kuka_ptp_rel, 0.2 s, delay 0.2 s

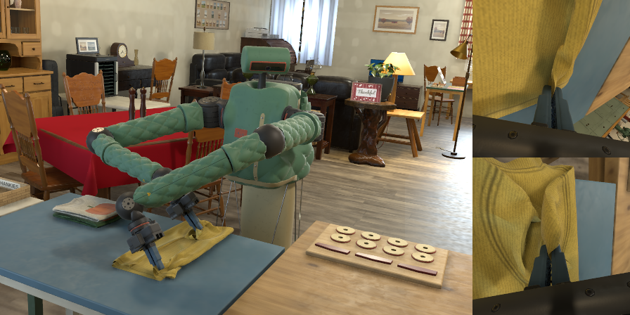R joints 77 36 -89 107 100 -53 53, 702 61 40, -11 63 -77, -13 76 64, 4. L joints 96 7 -123 58 80 -90 49, 1003 101 26, 14 64 -76, 0 77 64, 3. Torso joints 594. Base. Camera 2171 892 746, -87 -41 -25, -44 90 6

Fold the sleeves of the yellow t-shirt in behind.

R: PTP_REL {A1 0.00, A2 -0.12, A3 -0.02, A4 -0.01, A5 -0.09, A6 0.03, A7 0.13}
R: GRIP(0.6)
L: GRIP(0.1)
